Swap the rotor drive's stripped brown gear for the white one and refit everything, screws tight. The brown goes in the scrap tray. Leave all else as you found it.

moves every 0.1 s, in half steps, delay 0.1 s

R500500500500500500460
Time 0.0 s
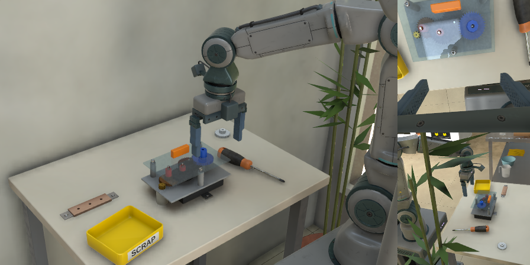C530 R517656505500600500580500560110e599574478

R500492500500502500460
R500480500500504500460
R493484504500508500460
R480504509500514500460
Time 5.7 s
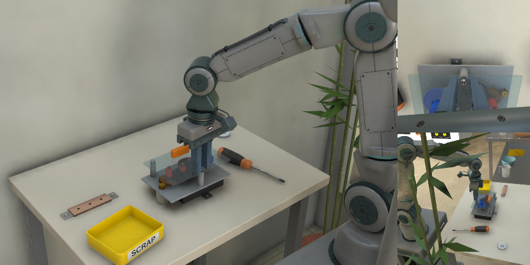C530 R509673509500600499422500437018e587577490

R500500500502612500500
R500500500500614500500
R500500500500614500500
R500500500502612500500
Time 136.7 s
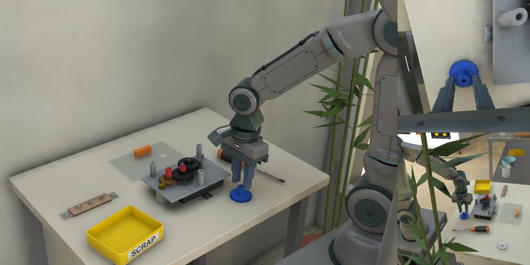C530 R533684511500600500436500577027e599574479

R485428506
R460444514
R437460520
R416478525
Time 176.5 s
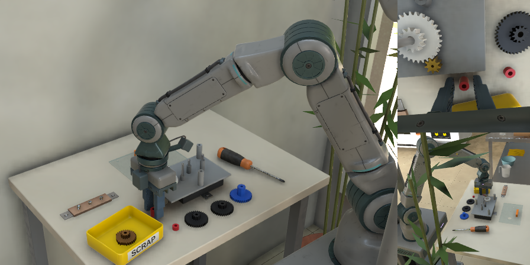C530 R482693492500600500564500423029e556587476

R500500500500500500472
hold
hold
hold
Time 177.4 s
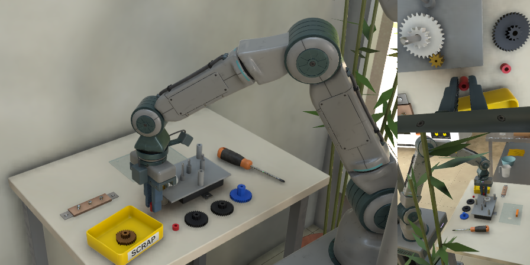C530 R482688492500600500564500423015e558586476

R506396507
R509416518
R513446536
R519484553
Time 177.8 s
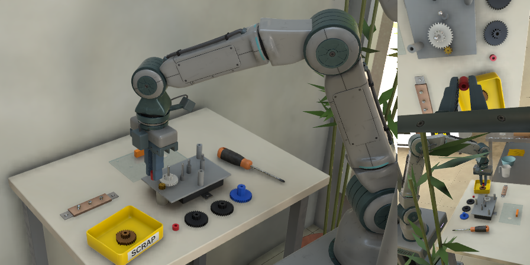C530 R483667494500600500564500423015e566582477

R528516569
R528530569
R522526554
R512516532
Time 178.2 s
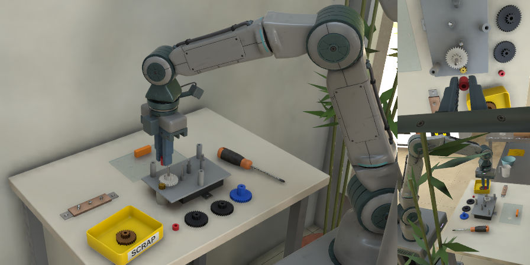C530 R488668507500600500564500423015e568581480

R505508513
hold
hold
hold
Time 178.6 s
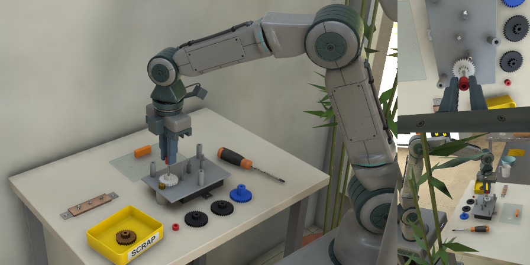C530 R490670511500600500564500423015e568581481

hold
R500502500
R500504500
R500506500
R500506500
R502508500
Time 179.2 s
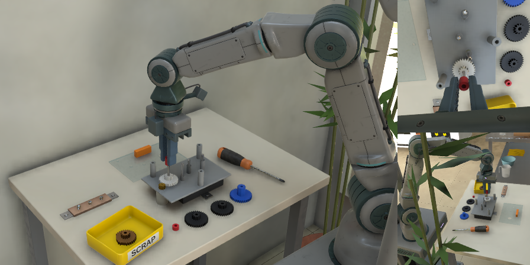C530 R490671511500600500564500423015e568581481

R502510500
R500510500
R498510500
R500510500
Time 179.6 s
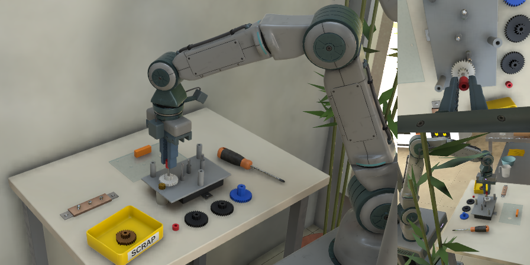C530 R490673511500600500564500423015e567582481

R500510500
R500510500
R500512500
R500512500
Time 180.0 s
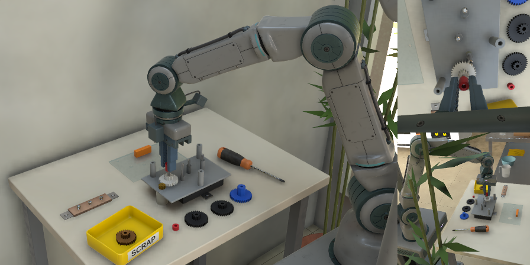C530 R490675511500600500564500423015e566582482

R500510500
R500508500
R500508500
R500508500
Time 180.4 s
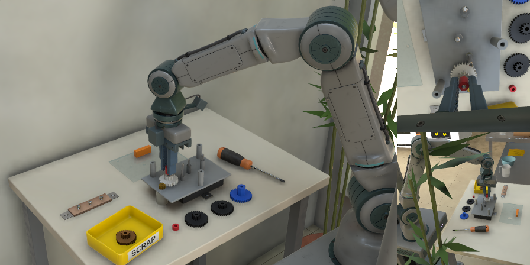C530 R490677511500600500564500423015e566582482

hold
R500502500
hold
hold
R500500500500500500510
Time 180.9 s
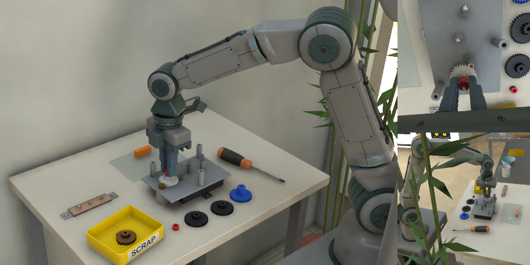C530 R490678511500600500564500423015e565583482

hold
hold
hold
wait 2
R500490500
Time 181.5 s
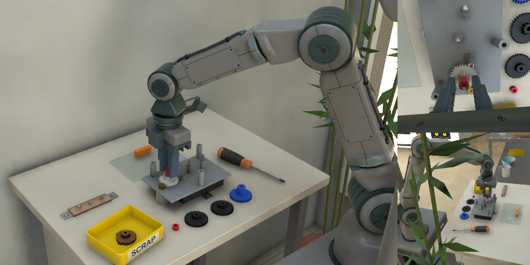C530 R490678511500600500564500423025e565583482

R500476500
R504458499500500500505
R507442494
R516446480
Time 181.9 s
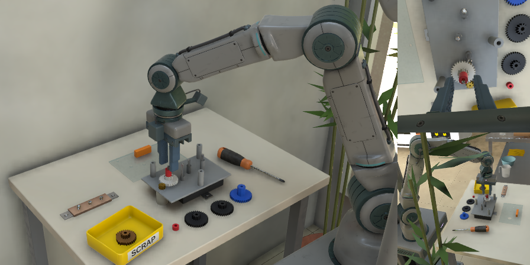C530 R490672511500600500564500423030e567582481

R531464457
R546488437
R557510422
R557532424
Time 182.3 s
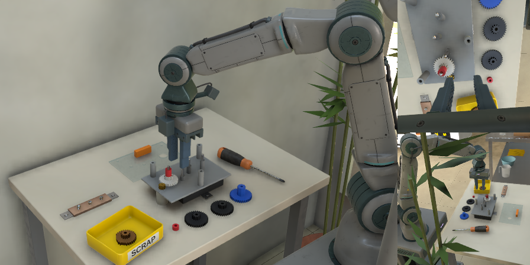C530 R497666500500600500564500423030e577578479

R547548434
R532564455
R517580477
R506578492
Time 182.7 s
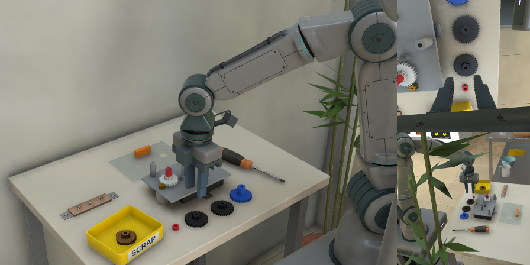C530 R506677488500600500564500423030e584576477

R500560500
R500534500
R500514500
hold
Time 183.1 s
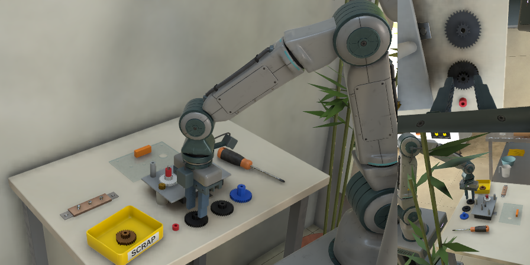C530 R507689487500600500564500423030e578578477

hold
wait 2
R500506502
R500514502
R500518502
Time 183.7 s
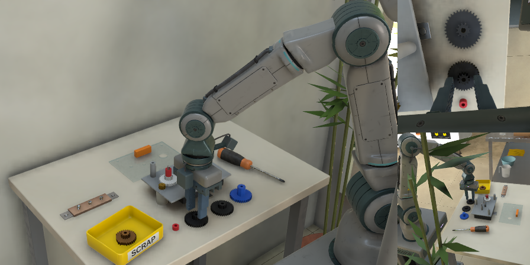C530 R507690488500600500564500423030e578578477

R500516502
R502510500
R502504500
hold
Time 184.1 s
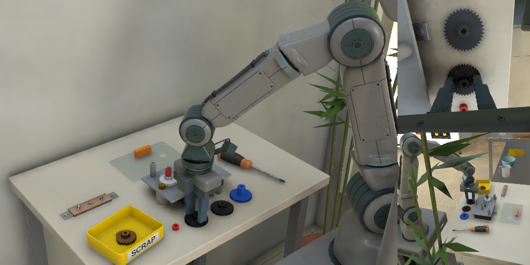C530 R507692488500600500564500423030e576579477

R500500500500500500470
hold
R500500500
hold
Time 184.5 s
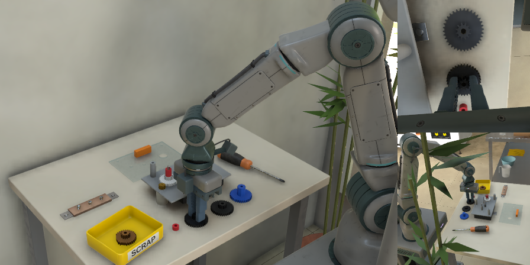C530 R507692488500600500564500423017e576579477

R500498500
R500486500
R500468500
R502440501
R500418502
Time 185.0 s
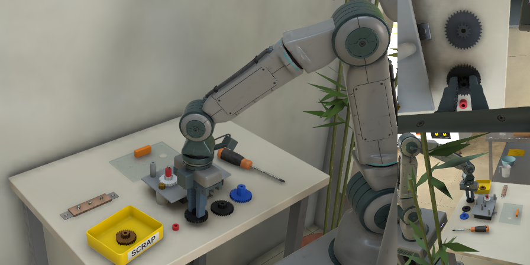C530 R507688488500600500564500423017e578578477

R498410509
R493414520
R485432541
R480450561
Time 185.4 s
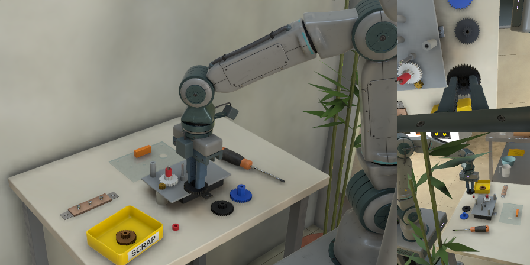C530 R506669491500600500564500423017e586576478

R472470579
R470486586
R474504577e458512506
R481516556
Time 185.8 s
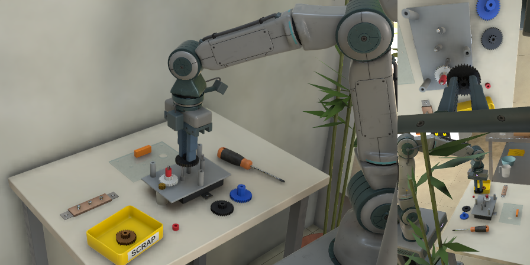C530 R500664508501600500564499423017e581577480

R489524532
R496526516500500502500
R499518504
hold
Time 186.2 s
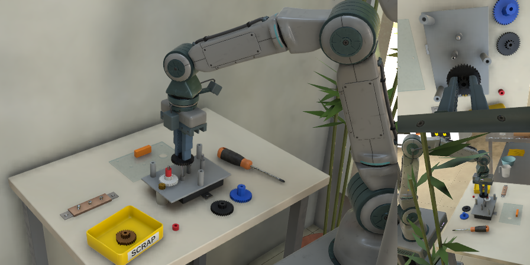C530 R498669514500600500564500423017e575579481

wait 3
R500502500500498500500
R500504500500496500500
R500504500
R500506502
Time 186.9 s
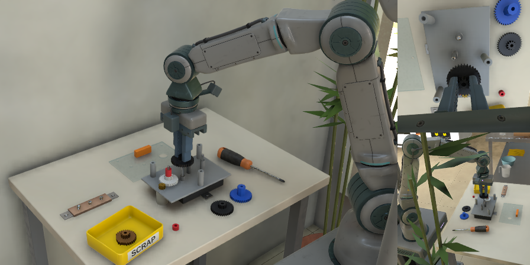C530 R498669514500600500565500424017e575579481

R500506502
R500508500
R502510500
R502510500
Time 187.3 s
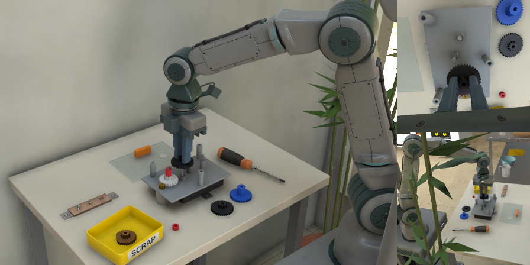C530 R498671514500600500565500424017e574579481

R500510500
R498510500
R500512500
R500512500
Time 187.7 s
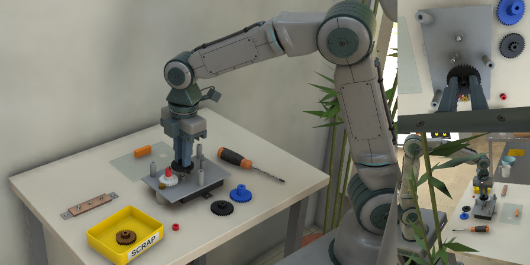C530 R498673514500600500565500424017e573580481

R500510500
R500510500
R500510500
R500510502
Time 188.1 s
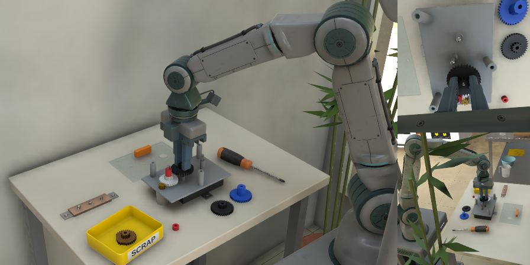C530 R498676514500600500565500424017e572580482

R500510502
R500510500
R500510500
R500508500
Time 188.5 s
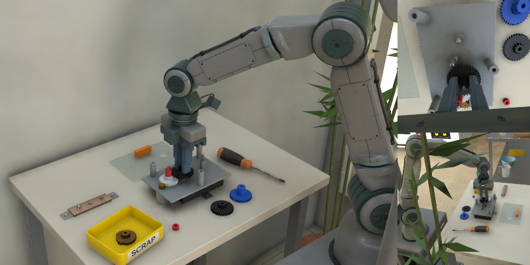C530 R498678514500600500565500424017e571580482

R500506500
R500504500
hold
hold
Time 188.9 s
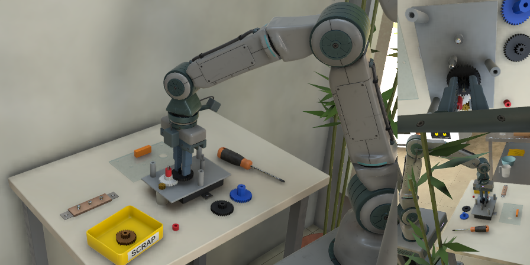C530 R498679514500600500565500424017e571581482

hold
R500500500500500500510
hold
hold
hold
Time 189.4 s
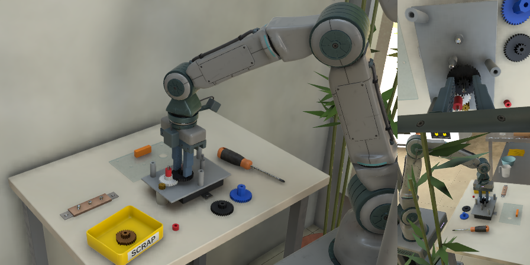C530 R498679514500600500565500424027e571581482

R502492500
R502476500
R500458500
R499442496500500500503
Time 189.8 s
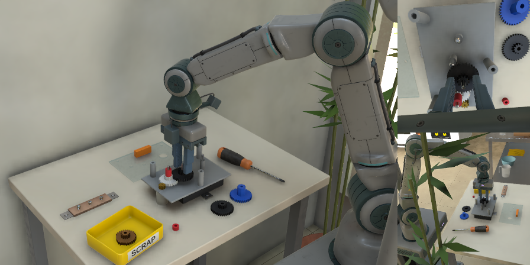C530 R498676514500600500565500424027e572580482

R498444482
R498460457
R495478431
R494492409500502500500
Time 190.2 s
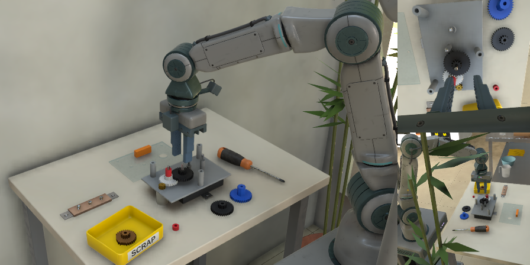C530 R498666508500600500565500424030e577578480

R491504399
R491518399
R493534415
R495554437
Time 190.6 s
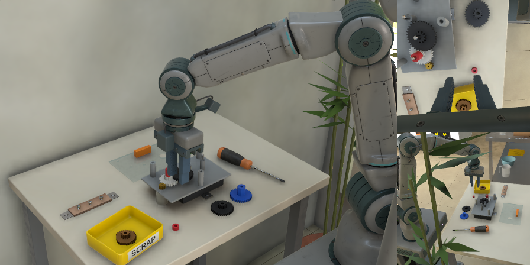C530 R496668486500600500565500424030e579578477

R497572464500502498500
R498588484
R499582496
R500560502
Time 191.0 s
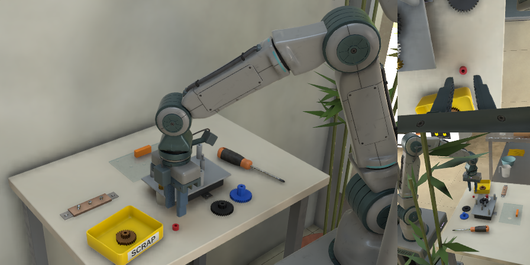C530 R495684480501600500564500423030e572580474

R500532502
R500512500
hold
hold
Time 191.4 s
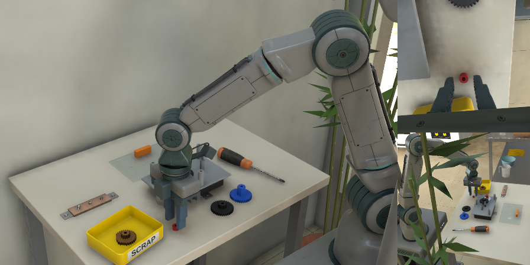C530 R495691480501600500564500423030e568582473

hold
R500506502
R500514502
R500518500
R500516500
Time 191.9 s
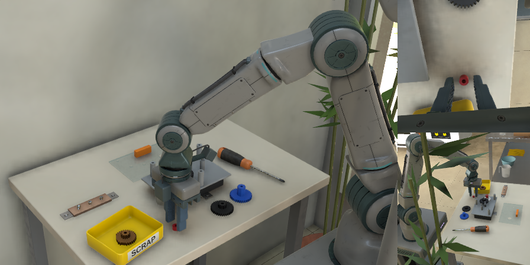C530 R495692480501600500564500423030e567582473

hold
R500502500
R500500500500500502471
hold
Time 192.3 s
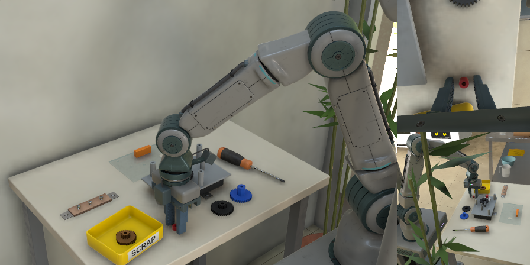C530 R495694480500600500564500423025e566582473

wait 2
R500498500
R502484500
R502464500
R500434500
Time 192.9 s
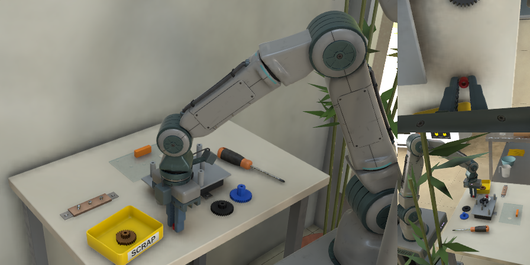C530 R495693480500600500564500423015e567582473

R499412502
R501408514
R504418532
R506438558
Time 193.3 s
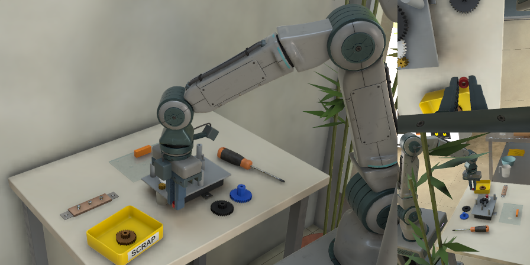C530 R495676481499600500564501423015e575579475

R506456583
R508474599
R507488603
R506502591
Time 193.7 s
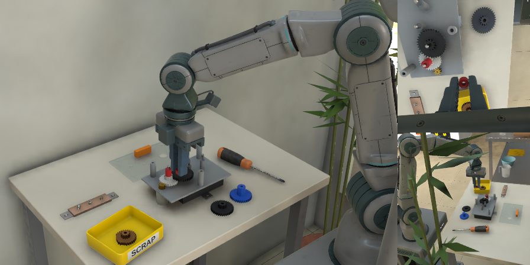C530 R497666497500600500564500423015e579578478

R506514575
R503524547500500500500
R501528522
R501520506
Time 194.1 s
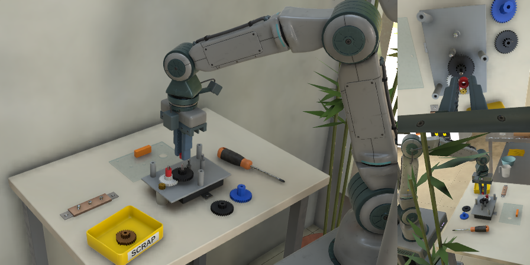C530 R498668513500600500564500423015e575579482

hold
hold
hold
hold
R500502500
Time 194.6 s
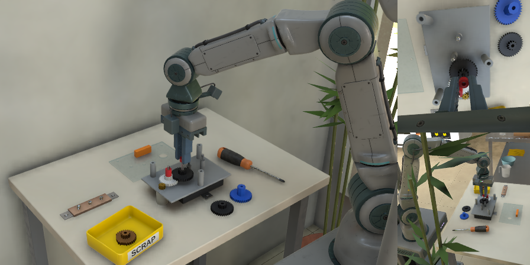C530 R498671514500600500564500423015e575579482

hold
R500504500
R500506500
R500508500
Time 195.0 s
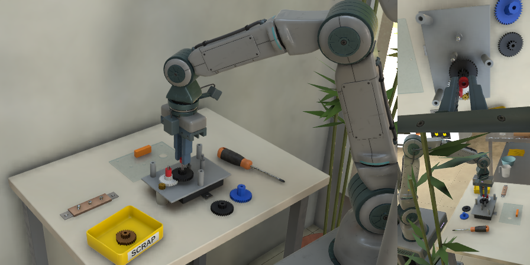C530 R498672514500600500564500423015e574579482

R500510500
R500510500
R500510500
R500510500
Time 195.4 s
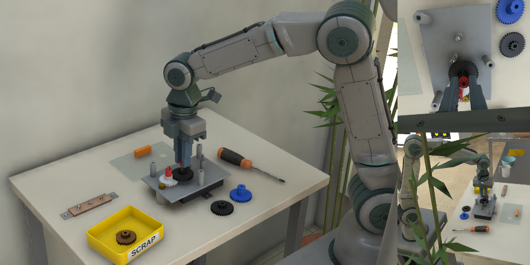C530 R498674514500600500564500423015e574580482

R502510500
R502510500
R500510500e492502494
R500510500
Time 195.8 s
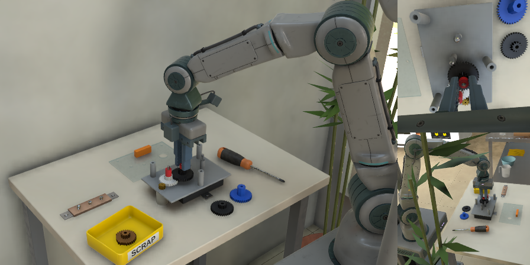C530 R498676514500600500564500423015e573580482

R500506500
hold
hold
R500500500500500500510
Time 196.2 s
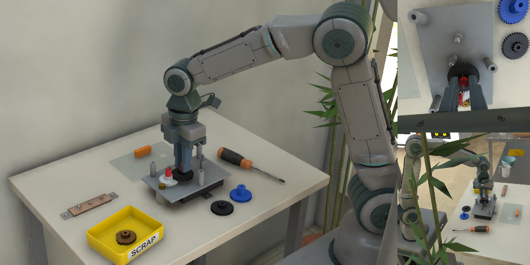C530 R498677514500600500564500423015e572580481

hold
hold
hold
R500498500
R500486500
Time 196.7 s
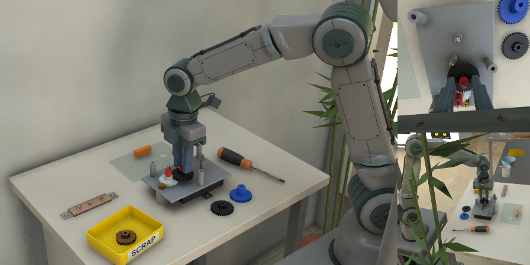C530 R498677514500600500564500423025e572580481

R502468500500500500505
R505448497
R513438493
R529448483
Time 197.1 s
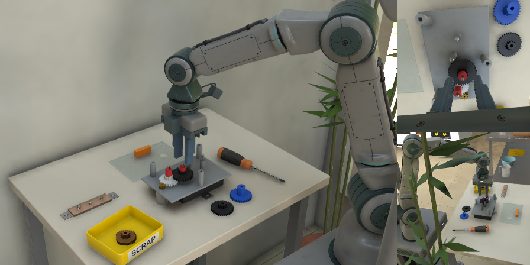C530 R499669513500600500564500423030e575579481

R546470470
R564500459
R575526452
R571550455
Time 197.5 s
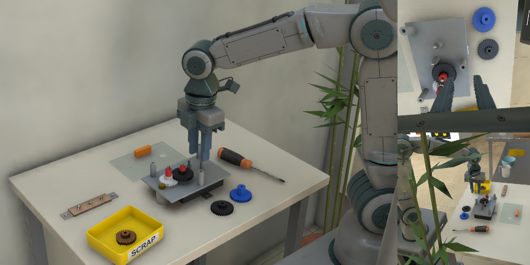C530 R510665506500600500564500423030e587576480

R560568460
R541584473
R525586483
R511570493
